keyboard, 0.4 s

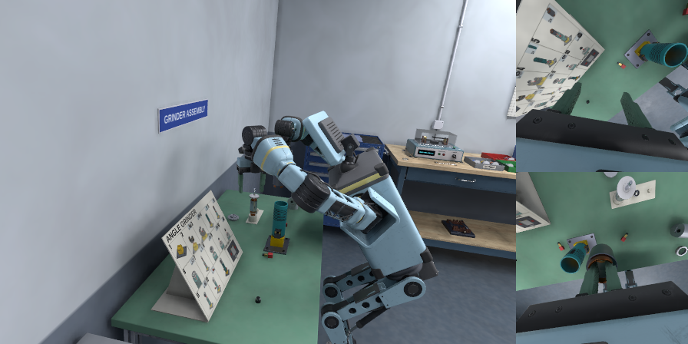R 131 450 1435, -1 100 0, 20 0 98, 14. L 5 441 1186, 1 100 -1, 95 0 31, 72. Base. Camera 755, 2 30 95, 100 -7 0

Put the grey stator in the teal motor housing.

R> z4 B -5 15 0.0
